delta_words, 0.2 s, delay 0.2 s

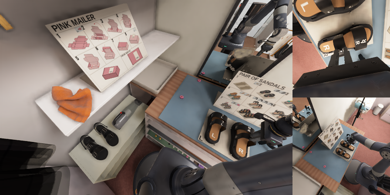R 607 576 146, 0 100 0, 59 0 80, 18. Base. Camera 708, 0 80 59, 100 0 0

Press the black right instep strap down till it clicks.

R left 1 down 12 near 1 tipaway 0 open 1 B500500500
